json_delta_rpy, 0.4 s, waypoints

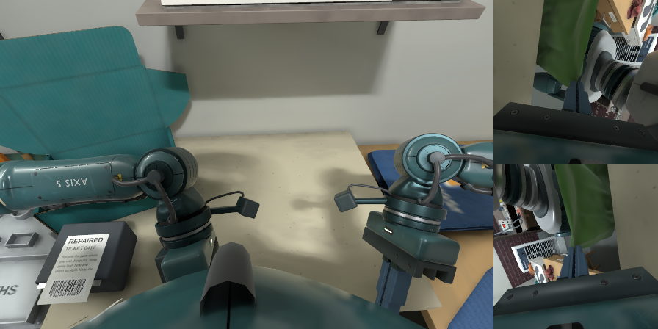R 170 -198 127, -67 24 -70, 72 0 -69, 2. L 167 33 124, -67 -24 -70, -72 -2 69, 2. Base. Head -3 48. Camera 108 -4 500, 67 -4 -74, -5 -100 0

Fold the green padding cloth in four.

{"right": {"position": {"x": -0.1, "y": -1.0, "z": -6.9}, "rotation": {"roll": -0.1, "pitch": -0.1, "yaw": 0.0}}, "left": {"position": {"x": 0.1, "y": -0.2, "z": -7.4}, "rotation": {"roll": 0.1, "pitch": -0.1, "yaw": 0.0}, "grip": 0.01}}
